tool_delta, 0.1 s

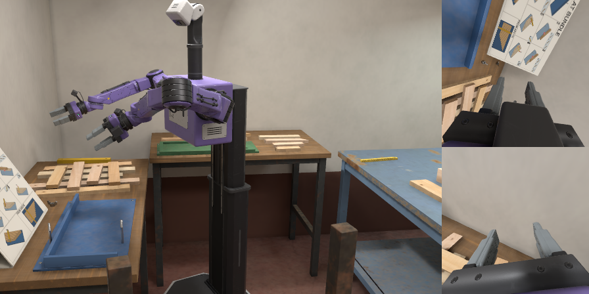R -798 449 2077, -87 31 -39, -49 -39 78, 66. L -469 430 1579, -83 51 -22, -44 -85 -29, 42. Base. Camera 1530, 0 27 96, 100 -1 0

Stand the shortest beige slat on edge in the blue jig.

R478462505512483491500 L501450527497515516500 B500500500
